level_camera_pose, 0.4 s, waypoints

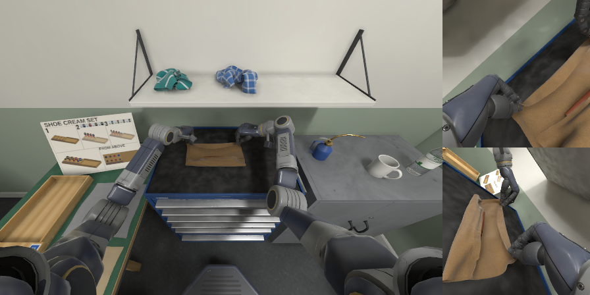R 88 521 545, -32 93 20, -86 -37 35, 0, tips 14 46 124, 23 48 125, 2 49 126, -13 46 122, -28 49 109. L -152 528 549, 10 98 19, -24 21 -95, 0, tips 14 -43 125, 19 -54 126, 4 -51 125, -13 -47 121, -28 -49 110. Base. Head 0 46. Camera 1549, 0 72 70, 100 0 0
R522630386468593520414463535000t500500500i500500500m500500500r500500500l500500500 L462632387510598519476521405000t500500500i500500500m500500500r500500500l500500500 B500500500 E500500

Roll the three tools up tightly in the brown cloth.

R522625384465591523417458537000t505528486i495484492m503490495l500501500 L461627384514596524476527407000t505469485i501520492m501508496l500499500
